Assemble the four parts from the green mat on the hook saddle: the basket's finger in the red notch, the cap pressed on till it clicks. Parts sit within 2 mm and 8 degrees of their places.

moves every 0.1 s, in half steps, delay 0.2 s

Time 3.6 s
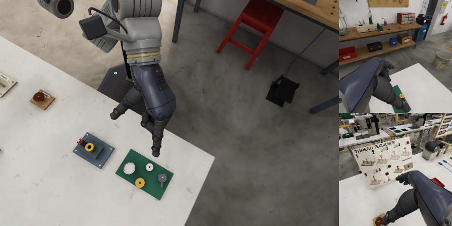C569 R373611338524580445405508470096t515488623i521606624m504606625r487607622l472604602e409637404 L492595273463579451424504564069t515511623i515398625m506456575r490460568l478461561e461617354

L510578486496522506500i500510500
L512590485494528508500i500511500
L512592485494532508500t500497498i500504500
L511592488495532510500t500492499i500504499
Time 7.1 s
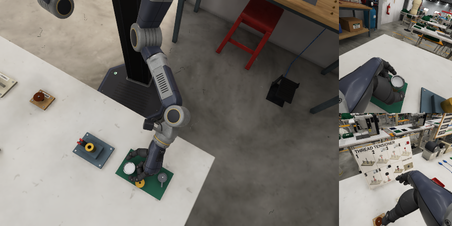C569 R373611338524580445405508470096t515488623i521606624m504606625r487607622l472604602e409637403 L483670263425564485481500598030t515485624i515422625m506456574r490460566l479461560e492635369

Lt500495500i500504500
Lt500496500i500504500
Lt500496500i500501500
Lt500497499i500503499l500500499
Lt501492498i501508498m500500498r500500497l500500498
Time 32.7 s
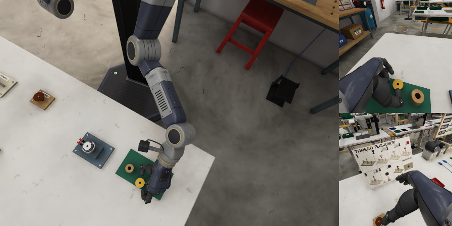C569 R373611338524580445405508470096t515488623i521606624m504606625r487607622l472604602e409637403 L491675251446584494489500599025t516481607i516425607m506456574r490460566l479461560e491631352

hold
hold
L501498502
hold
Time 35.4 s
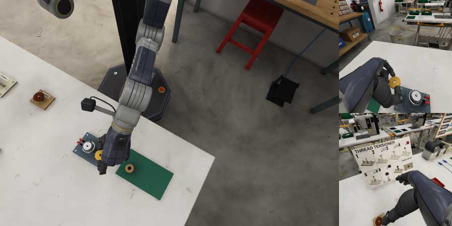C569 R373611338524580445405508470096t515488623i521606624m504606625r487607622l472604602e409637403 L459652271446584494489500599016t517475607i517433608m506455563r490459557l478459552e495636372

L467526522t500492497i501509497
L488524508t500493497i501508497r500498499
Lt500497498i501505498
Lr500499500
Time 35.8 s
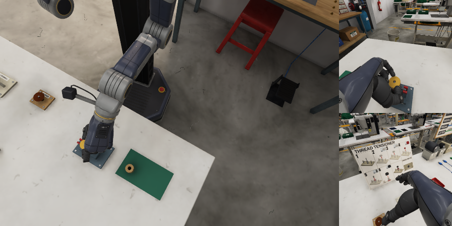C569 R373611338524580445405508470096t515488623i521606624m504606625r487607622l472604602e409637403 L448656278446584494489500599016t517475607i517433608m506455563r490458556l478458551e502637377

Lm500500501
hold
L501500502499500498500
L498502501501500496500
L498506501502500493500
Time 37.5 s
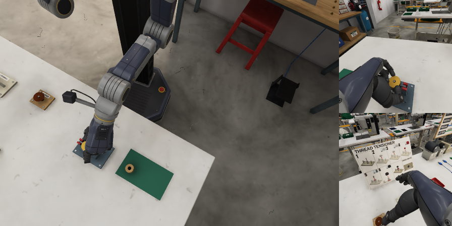C569 R373611338524580445405507470096t515488623i521606624m504606625r487607622l472604602e409637403 L447662278449586494489500599016t518475606i518433607m506455564r490457556l478458551e502637377

Lt499491497i502510497
hold
Li501510497
L501516502
L501512502t499496499i500505499
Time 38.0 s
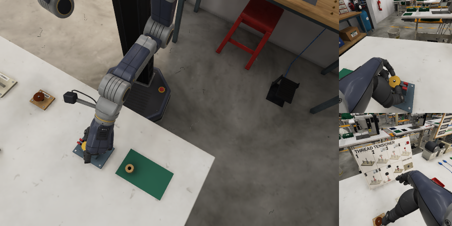C569 R373611338524580445405507470096t515488623i521606624m504606625r487607622l472604602e409637403 L447662278449586494489501599016t519475606i518433607m506455563r490457556l478458551e503637377

L501504502t501500500i501500500
L501500502t500502500i501499500
L501500502t500504500i500497500
Lt499505500i499496500
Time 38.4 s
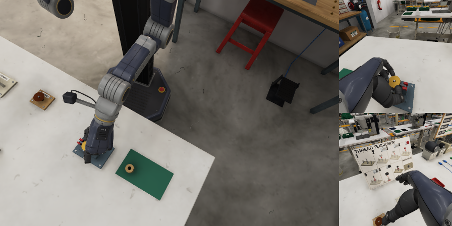C569 R373611338524580445405508470096t515488623i521606624m504606625r487607622l472604602e409637403 L447662278449586494489500599016t519475606i518432607m506455563r490457556l478458551e502637377

Lt498508500i499492500m500501503r500501502l500501501
L501488504t498505501i499493501m500501507r500500504l500500503
L503470503i499495501m500502507r500501504l500501503
L511450509499500503500t499501500m500501507l501503504
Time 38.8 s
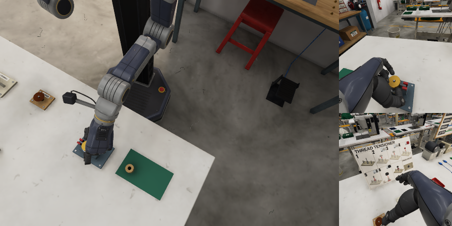C569 R373611338524580445405508470096t515488623i521606624m504606625r487607622l472604602e409637403 L447662278449586495489500599026t518482606i517426607m506456564r490457557l478459552e502637377

L526436521498500507500t499500500i499499500m500500505r500503504l501502505
L543434534498500513500r500502504
L558442546498500520500r500501504
L562452553498502524500m500500501r500500502l500500502e606488540
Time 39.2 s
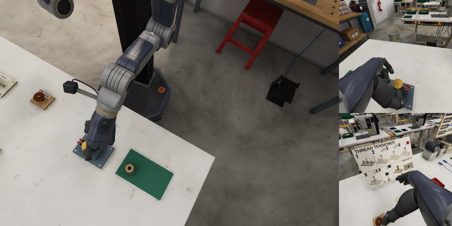C569 R373611338524580445405508470096t515488623i521606624m504606625r487607622l472604602e409637403 L451650281446584494489500599029t517484607i516423608m506457573r490459562l479461557e504637377

L563458555498502526500r500500502e619474546
L556466546499502522500
L541478535498500513500
L522488522499500509500
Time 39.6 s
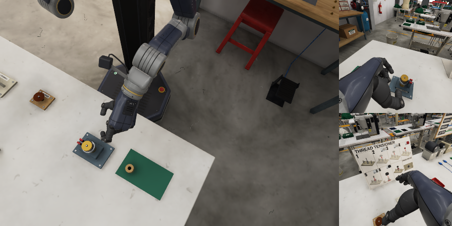C569 R373611338524580445405507470096t515488623i521606624m504606625r487607622l472604602e409637404 L466639293431572493489500599029t516484607i516422608m506457574r490460566l479461560e531632388

L508496510
hold
hold
hold
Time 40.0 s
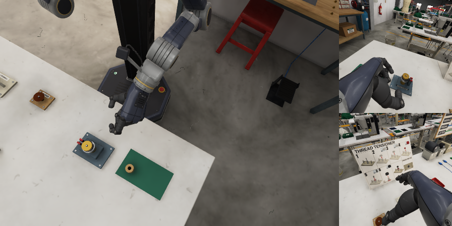C569 R373611338524580445405508470096t515488623i521606624m504606625r487607622l472604602e409637404 L468637295428569492489500599029t516484607i516422608m506457574r490460566l479461560e536630392

hold
hold
hold
hold
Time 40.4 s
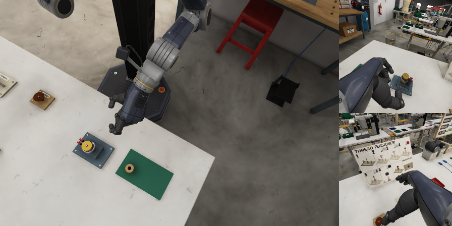C569 R373611338524580445405507470096t515488623i521606624m504606625r487607622l472604602e409637404 L468637295428569492489500599029t516484607i516422608m506457574r490460566l479461560e536630392

hold
hold
hold
hold
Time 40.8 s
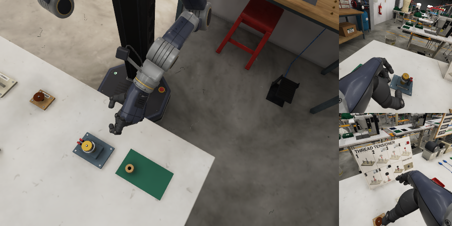C569 R373611338524580445405508470096t515488623i521606624m504606625r487607622l472604602e409637404 L468637295428569492489500599029t516484607i516422608m506457574r490460566l479461560e536630392

done
